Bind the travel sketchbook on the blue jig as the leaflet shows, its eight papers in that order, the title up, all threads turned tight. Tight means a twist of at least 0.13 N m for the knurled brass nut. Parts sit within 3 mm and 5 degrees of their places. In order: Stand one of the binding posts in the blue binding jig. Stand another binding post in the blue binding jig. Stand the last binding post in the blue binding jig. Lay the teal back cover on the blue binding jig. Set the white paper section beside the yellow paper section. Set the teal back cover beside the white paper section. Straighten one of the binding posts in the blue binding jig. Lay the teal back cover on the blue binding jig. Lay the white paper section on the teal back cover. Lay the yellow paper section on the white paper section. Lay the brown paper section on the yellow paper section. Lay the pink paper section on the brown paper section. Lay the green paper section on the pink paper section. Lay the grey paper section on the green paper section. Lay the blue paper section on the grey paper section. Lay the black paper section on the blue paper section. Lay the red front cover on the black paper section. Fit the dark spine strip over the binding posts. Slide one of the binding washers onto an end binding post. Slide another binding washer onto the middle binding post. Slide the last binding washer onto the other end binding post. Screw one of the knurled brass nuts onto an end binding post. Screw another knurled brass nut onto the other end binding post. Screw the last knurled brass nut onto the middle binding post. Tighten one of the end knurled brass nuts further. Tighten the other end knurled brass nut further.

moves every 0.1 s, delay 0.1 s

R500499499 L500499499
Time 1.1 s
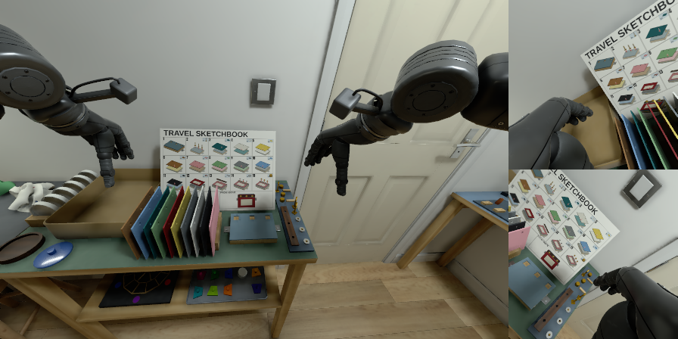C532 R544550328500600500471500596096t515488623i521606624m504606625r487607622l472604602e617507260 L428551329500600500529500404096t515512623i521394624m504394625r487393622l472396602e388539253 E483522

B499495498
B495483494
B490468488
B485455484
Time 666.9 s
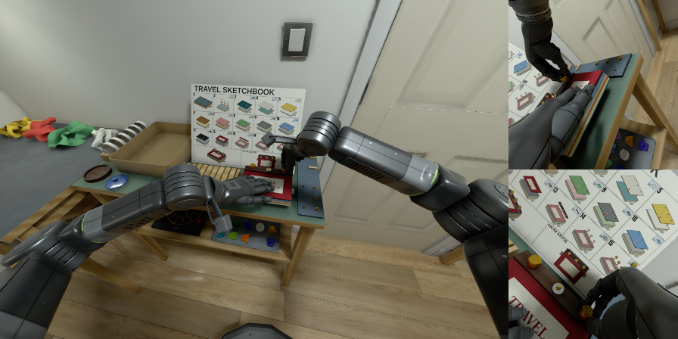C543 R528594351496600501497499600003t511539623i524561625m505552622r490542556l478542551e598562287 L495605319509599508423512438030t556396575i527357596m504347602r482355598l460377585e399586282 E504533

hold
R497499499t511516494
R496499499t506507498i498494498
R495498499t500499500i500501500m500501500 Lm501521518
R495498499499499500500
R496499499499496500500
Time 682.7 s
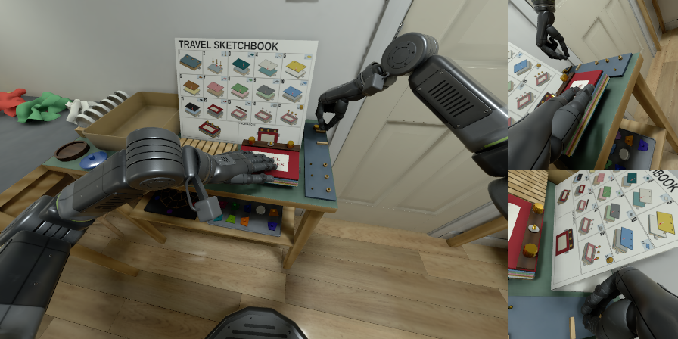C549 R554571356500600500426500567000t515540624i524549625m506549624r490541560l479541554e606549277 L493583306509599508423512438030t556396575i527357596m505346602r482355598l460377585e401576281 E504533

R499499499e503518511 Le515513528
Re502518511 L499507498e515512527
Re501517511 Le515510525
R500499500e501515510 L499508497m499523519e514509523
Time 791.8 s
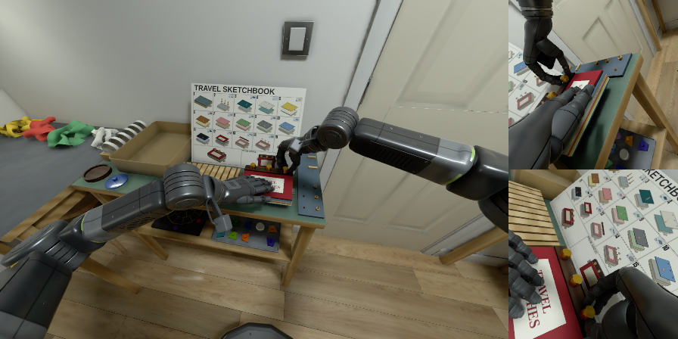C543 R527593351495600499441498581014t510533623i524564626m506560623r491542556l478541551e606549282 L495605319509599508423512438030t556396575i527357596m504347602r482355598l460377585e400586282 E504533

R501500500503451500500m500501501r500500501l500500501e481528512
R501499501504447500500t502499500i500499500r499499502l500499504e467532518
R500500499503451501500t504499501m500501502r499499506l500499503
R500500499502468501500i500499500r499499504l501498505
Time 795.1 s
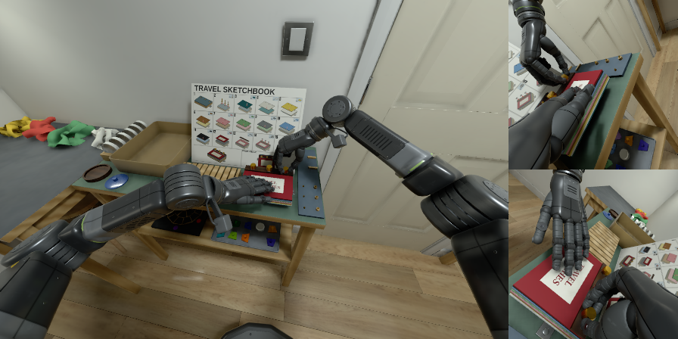C543 R527593351494600499401494515010t515533624i524558625m507559625r490540563l479539557e596562288 L495605319509599508423512438030t556396575i527357596m505347602r482355598l460377585e400586282 E504533

R501499499498548500500t505521493i497490497m499488495r500500497l500500498
R501499500497548500500t508523491i497489496m498486493l500500498
R501499501497549500500t509524491m499484493r500501497l500501498
R501499501497549500500t511524491m499483492l500501498
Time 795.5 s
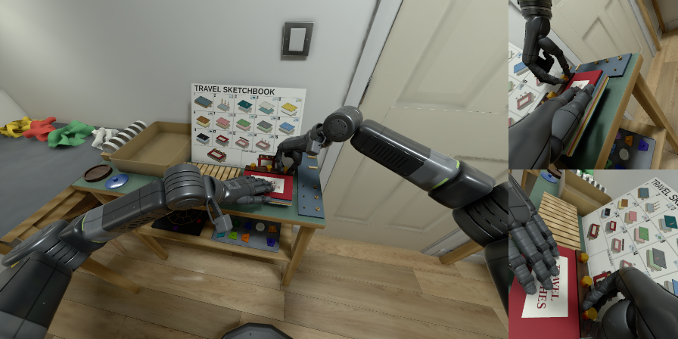C543 R527593350494600499428496569009t510535624i524556625m507561626r490540559l479540554e605559283 L495605319509599508423512438030t556396575i527357596m504347602r482355598l460377585e400586282 E504533

R501499501498539500500t513523491
R501498501499523500500t511521492i498492497m498483492r500501499e495492504
Rt509524491i495488495m499482493l500501499
Lm501521517
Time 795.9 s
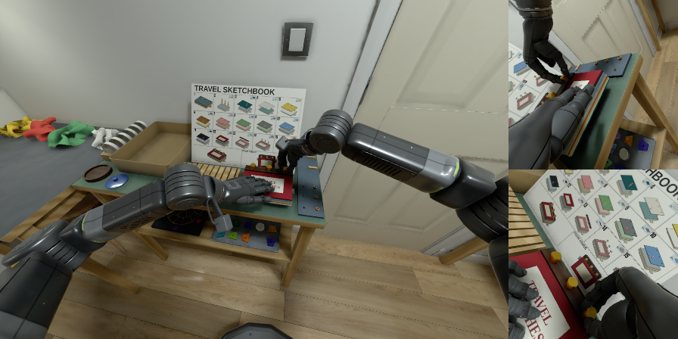C543 R527593350493600500469498595010t511534624i526557626m506563627r491541557l478541552e604556284 L495605319509599508423512438030t556396575i527357596m504347602r482355598l460377585e400586282 E504533

Rm499486494r499501499l500501499
R501499500500500500500
Rr500501499
Lm501522518
hold
R500499500 Lm500522519
Lm500521518
Lm500522519
hold
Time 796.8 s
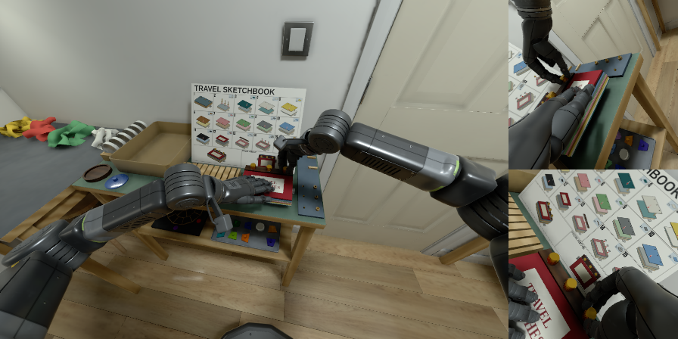C543 R527593350493600500471498596009t511535624i525556625m507560626r490543556l478542551e603555284 L495605319509599508423512438030t556396575i527357596m504347602r482355598l460377585e400586282 E504533

Rt505523491i497490496 Lm501522519
R501500500t502511496i499495498m499493497
Rt500499500i500501500m500500501 Lm501521518
Rm500501500
hold
R501500500500490499500t501500500i499500500m500501500
R501500500501473499500t500499500i500502500m500502500
R502500500502458500500t501494500i500508500m500506499r500498502l501499502
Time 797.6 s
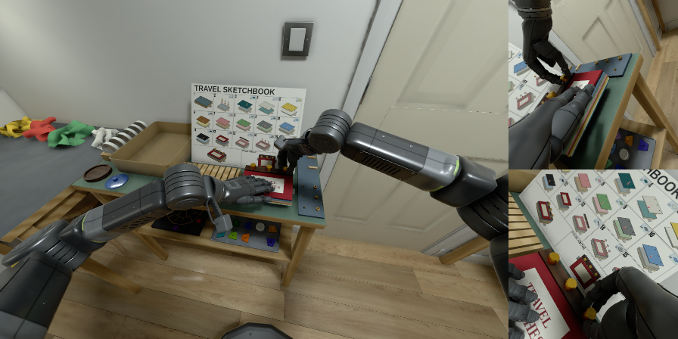C543 R527593350494600499468499595013t511532624i525558626m507562627r490543556l478542551e604556284 L495605319509599508423512438030t556396575i527357596m505347602r482355598l460377585e400586282 E504533

R502500500503453501500t503494500i500509499r500499503l500499503
R501500500503451501500t503496500i499507499m500502499r500498507l501498506
R499499500504452501500t502500500i499502500l500499503
R499499499503452501500i499499500
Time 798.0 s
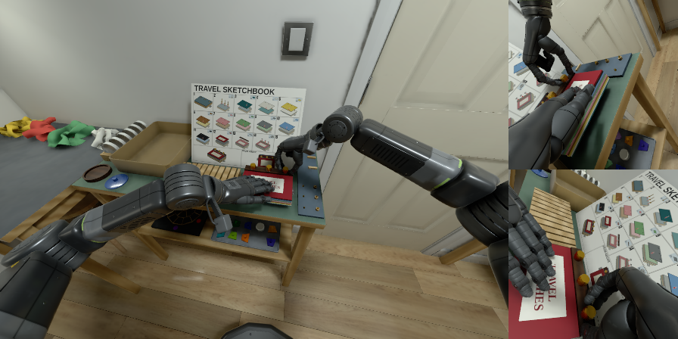C543 R527593351495600499422496562025t514527624i525567625m507567626r490541559l478541554e604559283 L495605319509599508423512438030t556396575i527357596m504347602r482355598l460377585e400586282 E504533

R500499500503452501500t501502500r500500504l501499504
R500499499503462501500t501501500m500499500r500500502l501499503
R499499499502479500500r500500502
R500499499r500500501l500500501
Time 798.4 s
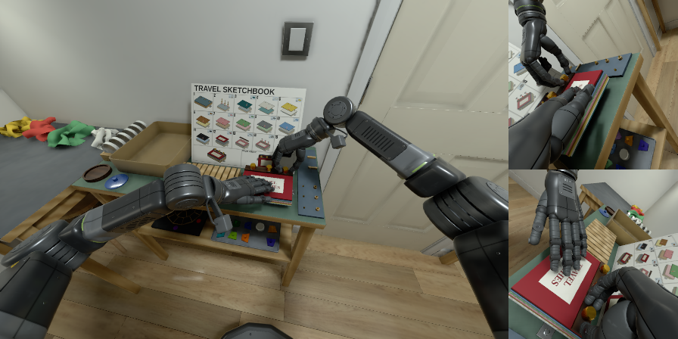C543 R527593350493600499401493508023t515528624i524566625m506566626r490540565l479539558e595562289 L495605319509599508423512438030t556396575i527357596m505347602r482355598l460377585e400586282 E504533

Lm500521518
hold
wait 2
R500500500t500503500i500498500m500496499
Rt500504500i500496500m500494499
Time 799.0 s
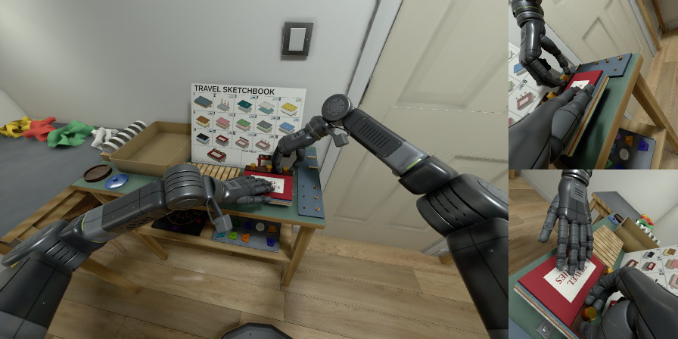C543 R527593350494600499400494502022t515528624i524566625m506565626r490540566l479539559e593562289 L495605319509599508423512438030t556396575i527357596m504347602r482355598l460377585e400586282 E504533

Rt500504500m500495500
R501499500t500504500i500496500m500496500
Rt500504500i500496500m500496500
Rt500499500i500496500m500499500
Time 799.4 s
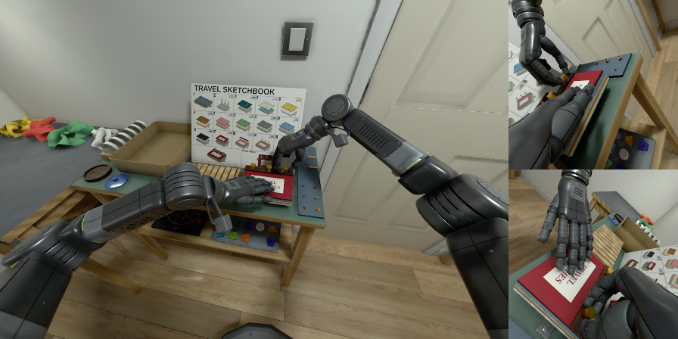C543 R527593351494600499400494502014t515532624i524562625m506560625r490540566l479539559e593562289 L495605319509599508423512438030t556396575i527357596m504347602r482355598l460377585e400586282 E504533

Rt500506498i499498499m500496498
Rt501516495i498494498m499492496r500500497l500500498
Rt502525490i498490496m499488494l501500497
Ri498489496m499487494r500500497
R500499499500504500500t503523491i498488496m499486494r500500497l501501497e505497498
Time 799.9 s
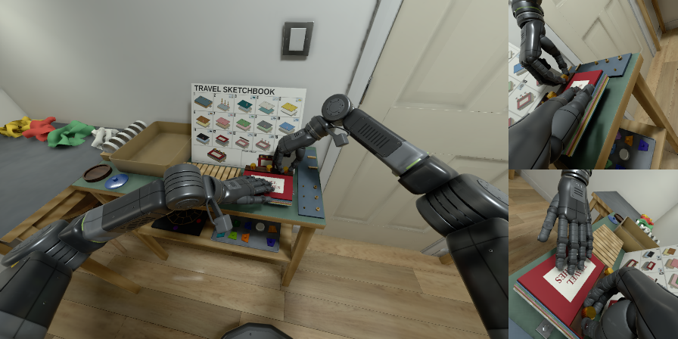C543 R527593351494600499400494502011t515535624i523561625m506560625r490540564l479539558e593562289 L495605319509599508423512438030t556396575i527357596m504347602r482355598l460377585e400586282 E504533

R500499499499522500500r500500497e519497490
R500499499498541500500r500500497l500500498
R500499499497551500500m500488494r500500497l500500498
R500499499497551500500t504522491i498489496m500487494l500500498
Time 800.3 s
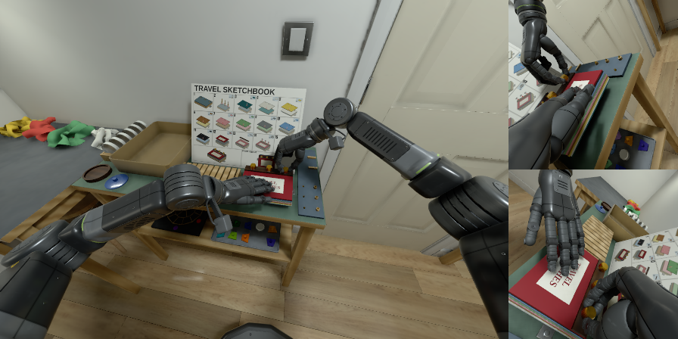C543 R527594351495600499404495527007t514537623i524559625m505558625r491540560l479540555e599561286 L495605319509599508423512438030t556396575i527357596m504347602r482355598l460377585e400586282 E504533

R497500500497549500500t506523490r499501498l500501498
R498499500497549500500t506522491m501488494r499501498l500501498e503502498 Lm501520518
R498499500498544501500t508522491e495511503
R499499500499529501500r500501499l500501499
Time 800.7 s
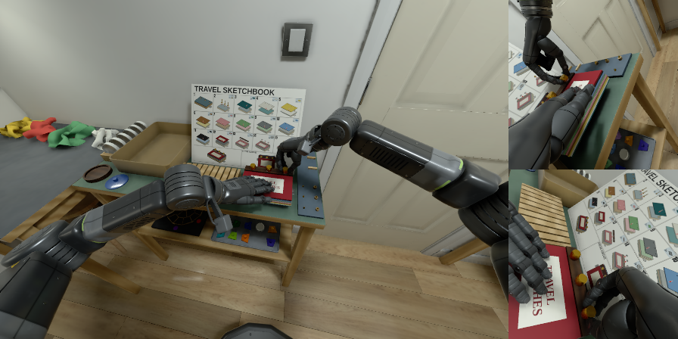C543 R527594351495600499439497579006t509538623i525560625m505557625r490541557l478541552e605558283 L495605319509599508423512438030t556396575i527357596m504347602r482355598l460377585e400586282 E504533

Rt512523491i497489496r500502499
hold
hold
Rt509515495i498493497m499492496
Rt502504499i499498499m500498499 Lm501520518
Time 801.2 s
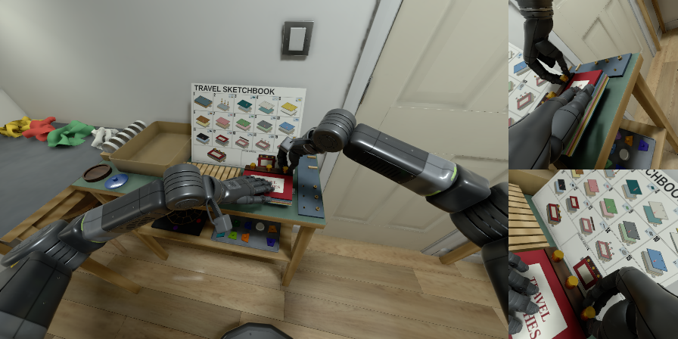C543 R527593351494600500461498592007t507537623i525560625m506558625r490543556l478541551e604561283 L495605319509599508423512438030t556396575i527357596m504346602r482355598l460377585e400586282 E504533

Rt500499500i500501500m500501500r500499500
R499499500500497500500
R500500499501482500500t501500500i500501500 Lm501519517
R500500499502464500500t501499500i500501500m500501500e504500497
R501500499502453500500t502495500i500505500m500507500r500500502l500499501
R500499500503450500500t505493501i499506500m500507500r500499504l500500503
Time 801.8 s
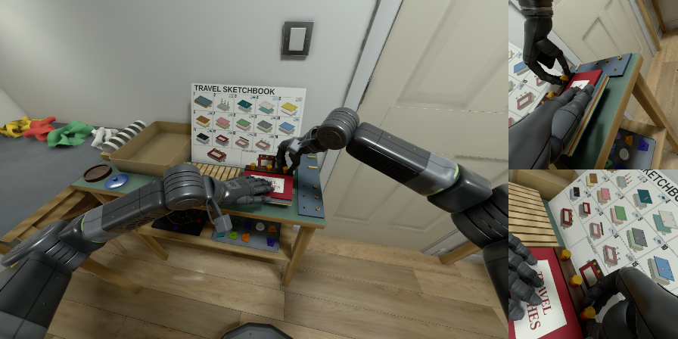C543 R527593350494600499442497582011t507535623i525562625m506560625r490542556l478541551e604561283 L495605319509599508423512438030t556396575i527357596m504346602r482355598l460377585e400586282 E504533

R500499500503447500500t506494501i499504500m500506499l500499503
R500499500504445501500t505497501i499500500m500502500r500499506l501498504
R500499500503451501500t503500501m500499500l501498505 Lm500519516
R500499499502470501500r500500504
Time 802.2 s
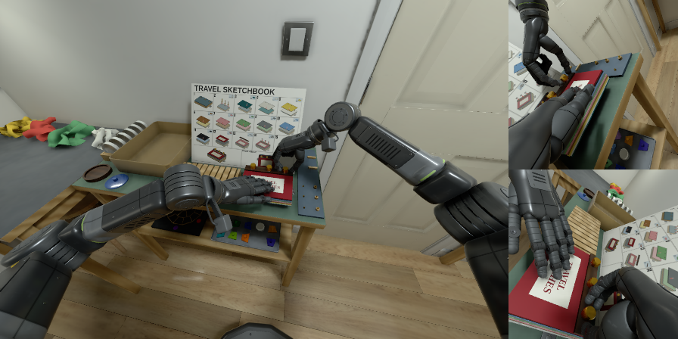C543 R527593351494600499404495528024t513528624i524566625m506567625r490541561l478540555e598563287 L495605319509599508423512438030t556396575i527357596m505346602r482355598l460377585e400586282 E504533

Rt501500500r500500502 Lm500520517
Rr500500502l500500502
hold
hold
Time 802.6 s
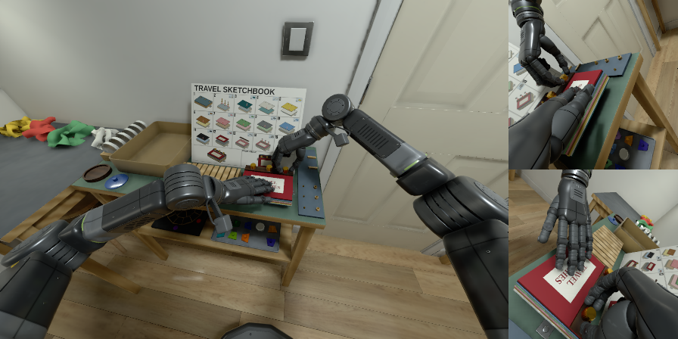C543 R527593350494600499400494502022t515528624i524565625m506565625r490540565l478539559e593563289 L495605319509599508423512438030t556396575i527357596m504346601r482355598l460377585e400586282 E504533

hold
R500489500t500496500i500504500m500504500
R497480500 Lm501521518
R483479503501502500500
R467488505501503500500e480489510
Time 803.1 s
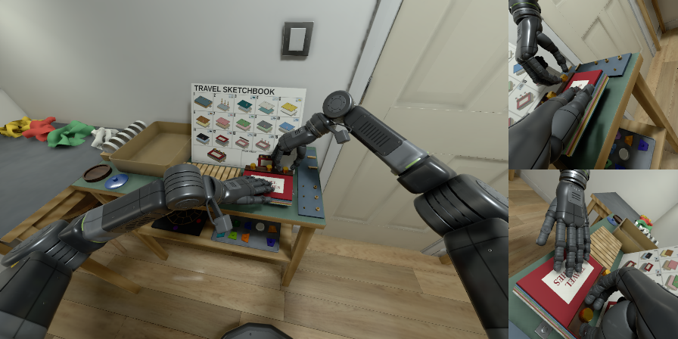C543 R527590351494600499400494502028t515526624i524568625m506568625r490540566l478539560e592561290 L495605319508599508423512438030t556396575i527357596m504346601r482355598l460377585e400586282 E504533

R453495507500505499500
R448497509500506499500
R451500508500505500500
R459501507501504500500 Lm500521518
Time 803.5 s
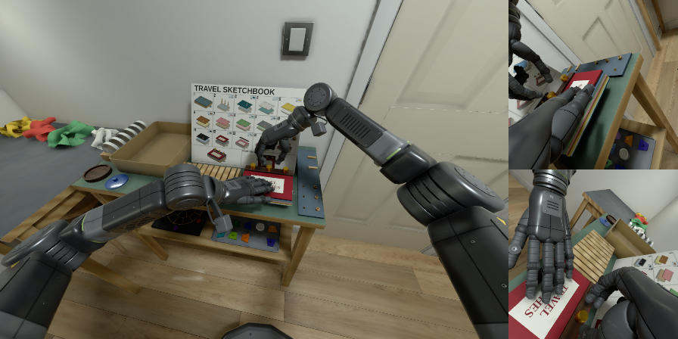C543 R512587353495600499400495508030t514524624i524569625m506569625r490540566l478539560e582558294 L495605319508599508423512438030t556396575i527357596m505346601r482355598l460377585e400586282 E504533

R474506504501503500500
R486510502
R496515500 Lm500521519
R499514499
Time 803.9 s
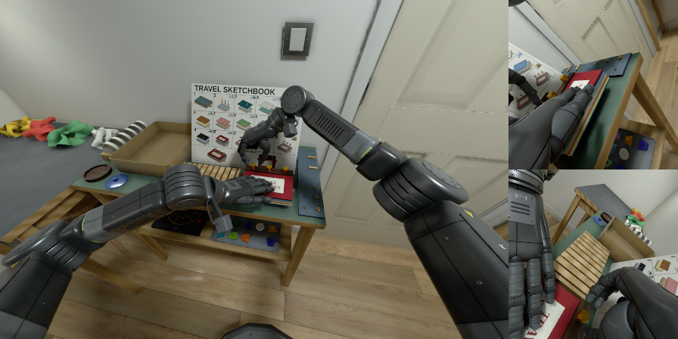C543 R500589355495600500401495512030t514524624i524569625m506569625r490540566l478539560e574558296 L495605319509599508423512438030t556396575i527357596m505346601r482355598l460377585e400586282 E504533

R501510499
hold
Lm500521518
hold
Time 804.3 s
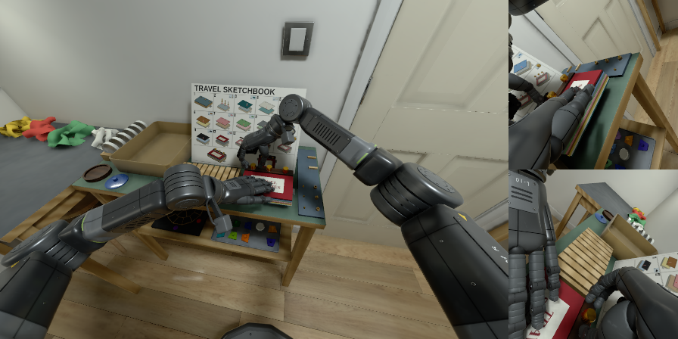C543 R500593355495600500401495512030t514524624i524569625m506569625r490540566l478539560e574561296 L495605319509599508423512438030t556396575i527357596m504346602r482355598l460377585e400586282 E504533

hold
Lm500521518
hold
hold
R501498499
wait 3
R501500500t501503500i500498500m500497500
Ri500499500m500499500
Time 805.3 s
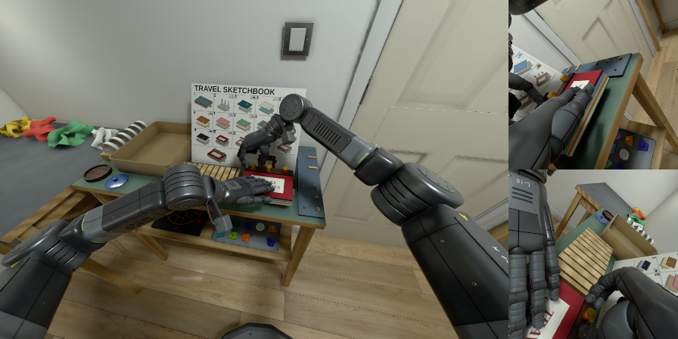C543 R500593355495600500401495512030t514524624i524569625m506569625r490540566l478539560e574561296 L495605319509599508423512438030t556396575i527357596m504346602r482355598l460377585e400586282 E504533

R502501500t501511498i499495499m500495499r500500498l501500498
R501500500t500504500i500496500m500496500r500500501l501500500
Rt500503500i500496500m500496500r500500501
Rt500500501i500497501m500496501r500500501l500500501 Lm500522517
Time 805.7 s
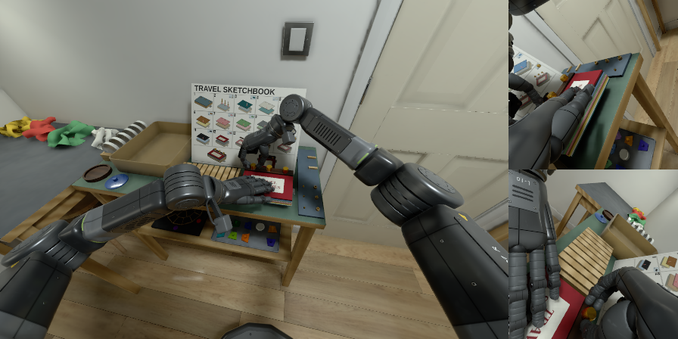C543 R500593355495600500401495512018t515532623i523565625m506565625r490540565l479539559e574561296 L495605319509599508423512438030t556396575i527357596m504346602r482355598l460377585e400586282 E504533

Rt500502500i500496500m500496500 Lm500521517
Rt500503500i500495500m500495500
Rt500504500i500495500m500499500 Lm500522518
Rt500504499i500498499m500497499
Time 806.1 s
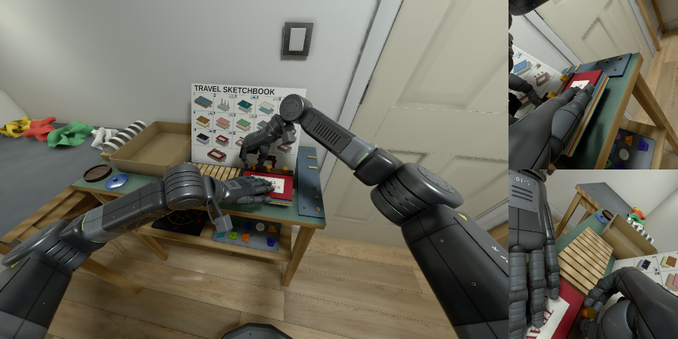C543 R500593355495600500401495512014t515532624i524561626m506561626r490540566l479539560e574561296 L495605319509599508423512438030t556396575i527357596m504347601r482355598l460377585e400586282 E504533

Rt501513496i499494498m500493497r500500497l500501498
Rt502520492i498491496m499490495l501500497 Lm500523519
Rt501515494i499493497m499492496r500500497l501500497
R501499499500503500500t501515495i499491497m499491496r500500497l501501497
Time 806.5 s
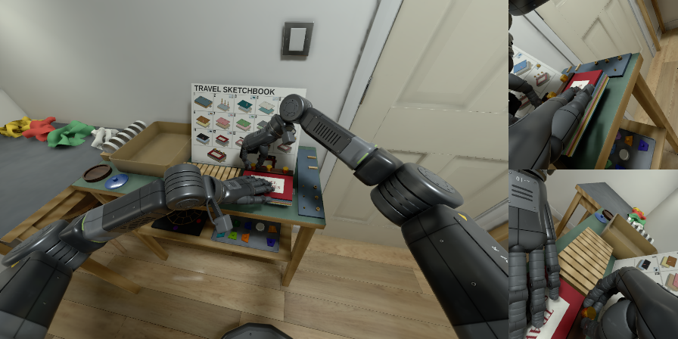C543 R500593355495600500401495512011t515534624i524560625m506560625r490540563l479539558e574561296 L495605319509599508423512438030t556396575i527357596m504347602r482355598l460377585e400586282 E504533

R500499499499519500500r500500497l501500497e516497497 Lm501523519
R501498499498536500500i498492498r500500497l500500498
R501498499498547501500t502516495m500492497r500500497l500500498
R501499499498549501500t504517494l500500498
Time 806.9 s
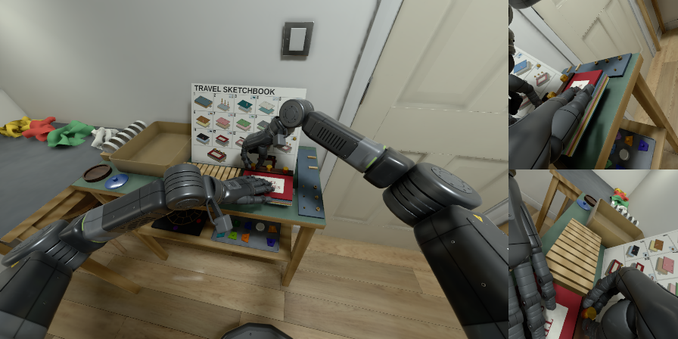C543 R500593355495600500408496540010t513534624i524559625m506560625r490540560l479539554e579560295 L495605319509599508423512438030t556396575i527357596m504347602r482355598l460377585e400586282 E504533

R500499500497550501500t506519493i498491496m500489495r500501497l500501498 Lm500523520
R500499500497550501500t508516494i498493497m500490495l500501498
R500499501497552500500t509517494i498493497m500488494e486484505
R500498500498550500500t511520493i498491497m499487494r499501499l500501499 Lm500523519
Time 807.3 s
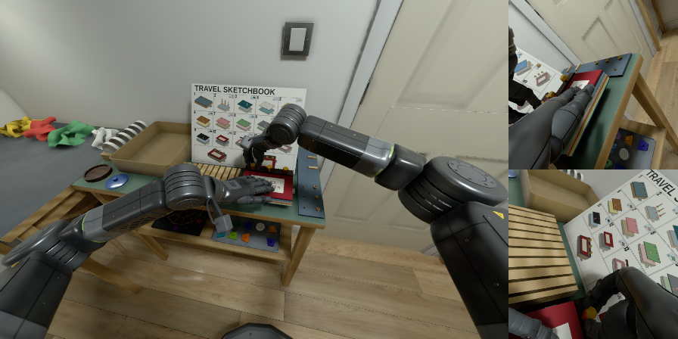C543 R500593355495600500450497587009t510535623i524558625m506560625r491541557l479540552e583555294 L495605319509599508423512438030t556396575i527357596m504347602r482355598l460377585e400586282 E504533

R501499500500496500500t512521492i497489496m499487494
Rt513522492r499502499l500501499
hold
Rm500490495
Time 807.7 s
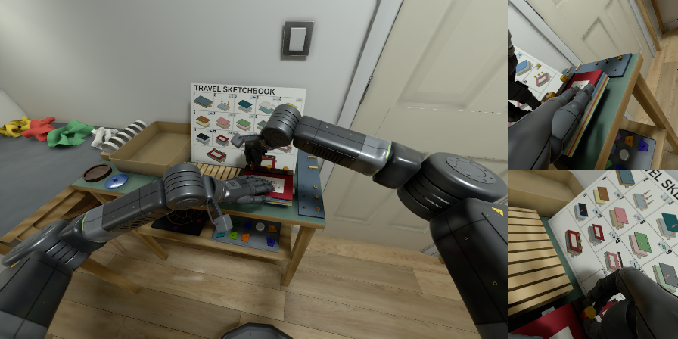C543 R500593355495600500455498589009t513535623i524559625m506558625r490542556l478542551e582554294 L495604319509599508423512438030t556396575i527357596m504347603r482355598l460377585e400586282 E504533

Lm501522518
Rt508519493i498489496m499491496
Rt504508498i499495499m499496499 Lm501521518
Rt500499500i500501500m499500500
Rm501501500
R500500499500499500500t501501500i499500500m501499500
R500500499501486500500t501501500m501500500
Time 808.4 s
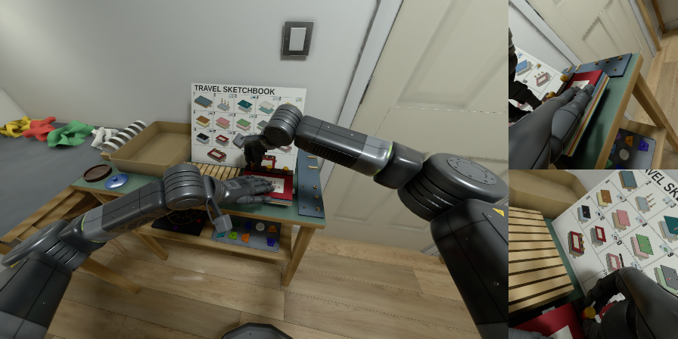C543 R500593355495600500455498589013t512533624i524561625m506560625r490543556l478542551e582554294 L495605319509599508423512438030t556396575i527357596m505347602r482355598l460377585e400586282 E504533

R500500499502468500500t501498500i500502500m500502500
R500500499502455500500t501496500i500504500m500504499
R500500500502450500500t501496499i500505499
R500499500503449500500i500502500m500503499
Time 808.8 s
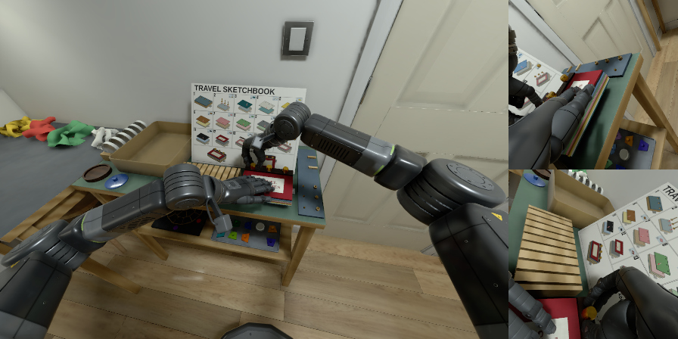C543 R500593355495600499423497563018t513530624i524564626m506563625r490543556l478542551e583557294 L495605319509599508423512438030t556396575i527357596m505347602r482355598l460377585e400586282 E504533

R501499500503448500500t500499500r500498502l500499502 Lm500521518
R500499499503454501500t501500501m500501500r500499504l500499503
R500499499502472501500t501500501m500500501r501497505l501498506
Rm500500501r500499506l500499504
